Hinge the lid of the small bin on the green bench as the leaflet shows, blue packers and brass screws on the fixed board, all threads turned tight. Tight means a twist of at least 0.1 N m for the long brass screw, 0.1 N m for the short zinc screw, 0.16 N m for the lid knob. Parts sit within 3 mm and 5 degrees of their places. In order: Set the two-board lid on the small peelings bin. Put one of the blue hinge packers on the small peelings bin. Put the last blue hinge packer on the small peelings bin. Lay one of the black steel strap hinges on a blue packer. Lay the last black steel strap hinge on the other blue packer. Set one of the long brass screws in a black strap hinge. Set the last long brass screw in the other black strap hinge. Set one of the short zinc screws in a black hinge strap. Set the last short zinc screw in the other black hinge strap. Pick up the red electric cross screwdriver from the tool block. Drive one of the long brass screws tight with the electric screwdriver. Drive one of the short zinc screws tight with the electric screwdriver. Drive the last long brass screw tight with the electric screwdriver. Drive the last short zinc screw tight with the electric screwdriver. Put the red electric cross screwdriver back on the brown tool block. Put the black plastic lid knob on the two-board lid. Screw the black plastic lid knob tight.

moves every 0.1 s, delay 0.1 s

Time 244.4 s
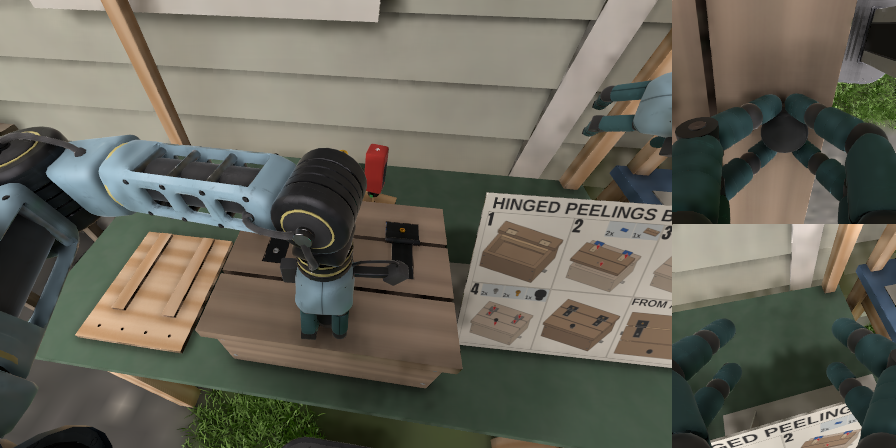C549 R602554345528562573594499465066t519459631i519541631m481541631r481459631e624557249 L497599296500600500483500401001t520508630i519491630m481487630r481514630e422552310 E508549

L497499498500582500500
L497499498500582500500
L498499498500578500500
L498499499500559500500
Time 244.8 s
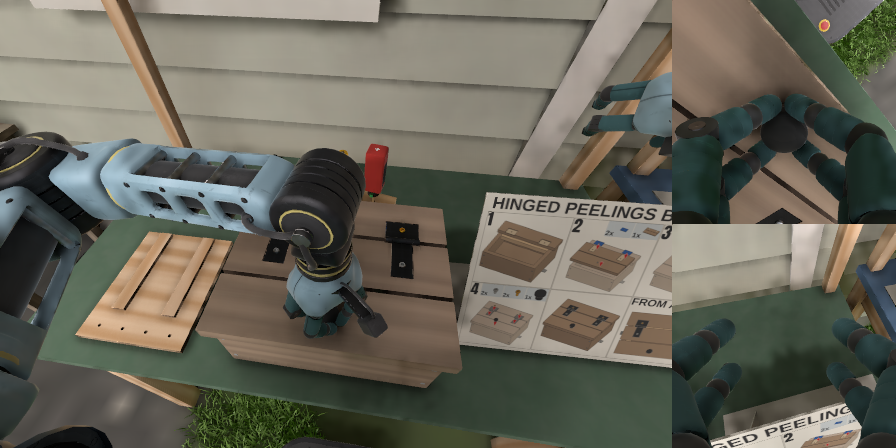C549 R602554345528562573594499465066t519459631i519541631m481541631r481459631e624557249 L497599296501600500415500448001t519508630i519491630m481487630r481514630e422553310 E508549

hold
L498498499
L498498499500506500500
hold
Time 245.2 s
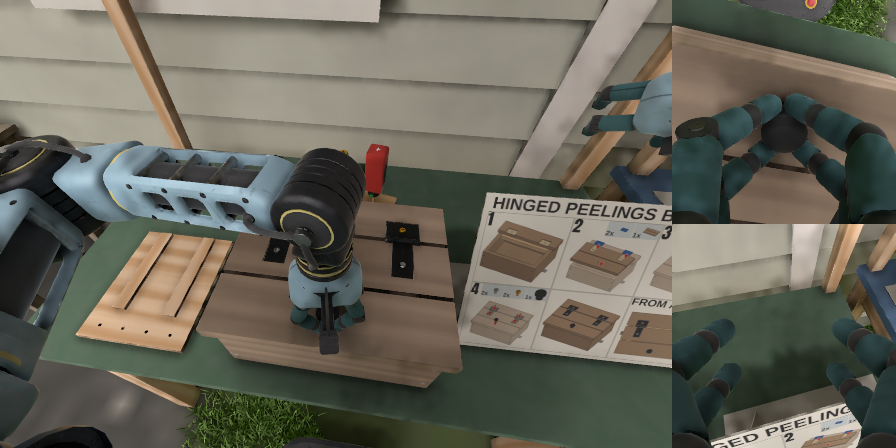C549 R602554345528562573594499465066t519459631i519541631m481541631r481459631e624557249 L497599296500600500400500495001t519508630i519491630m481487630r481514630e422554310 E508549

hold
hold
L498499499500498500500i500511495m500512496r500489496
L498499499500496500500t499499499i500506497m500507497r500494497
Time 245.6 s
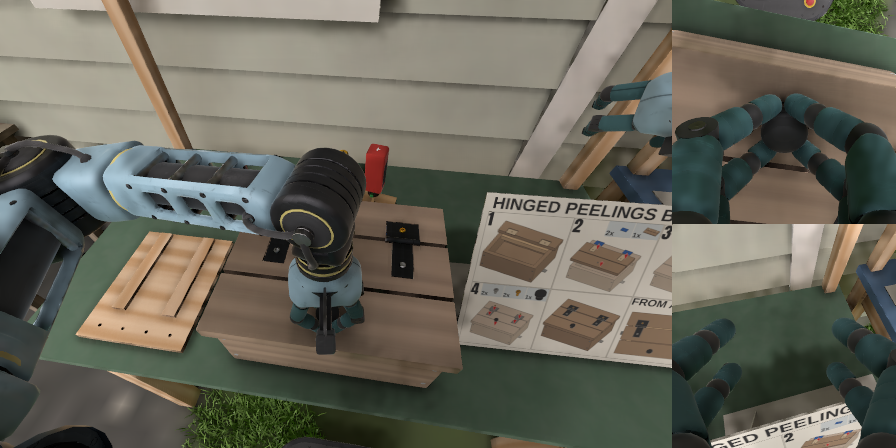C549 R602554345528562573594499465066t519459631i519541631m481541631r481459631e624557249 L497599296500600499400500497001t519508630i519491630m481487630r481514630e422554310 E508549

L498499499500494500500t499508501i500495500m500498500r500502500
L498499499500489500500t499513501i500488501m500492501r500508501
L498499499500471500500t499514501i500487501m500491501r500508501e499494500
L498499499500450500500i500488501m500491501r500508501
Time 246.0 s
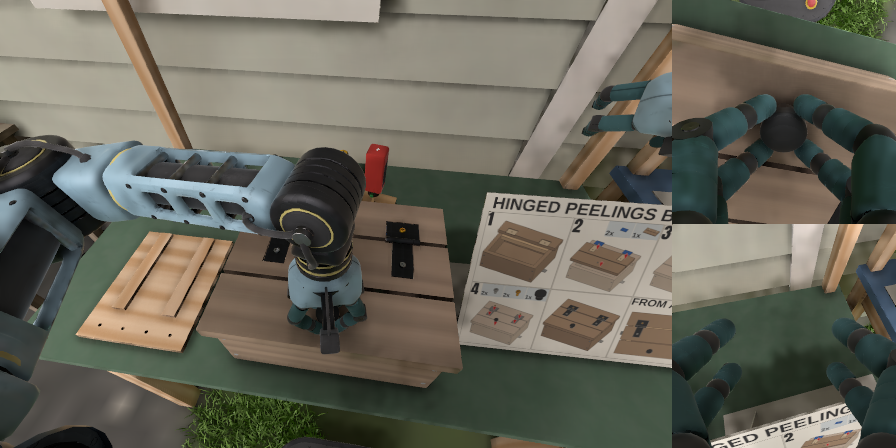C549 R602554345528562573594499465066t519459631i519541631m481541631r481459631e624557249 L497599296500600499400500490016t519517631i519484631m481483631r481517631e422554310 E508549

L499499499500432501500t500503500i500495500m500495500r500504500
L499499499500423501500i500499500m500499500r500501500
L499500499500419500500
L499500499501418500500
